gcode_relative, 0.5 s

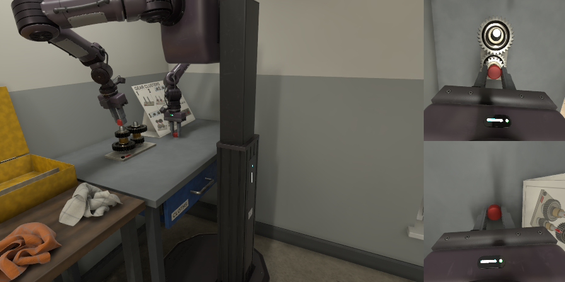R 333 -223 817, -1 0 -100, 100 0 -1, 30. L 391 92 959, 0 -30 -95, -100 0 0, 30. Base. Camera -457 893 1237, 43 -84 -32, -89 -45 -1

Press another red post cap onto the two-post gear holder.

T1 G91 G1 X0.0 Y0.0 Z0.0 A0.0 B0.0 C0.0 S0.0
T2 G91 G1 X0.5 Y-1.5 Z-1.0 A0.0 B0.0 C0.0 S0.3
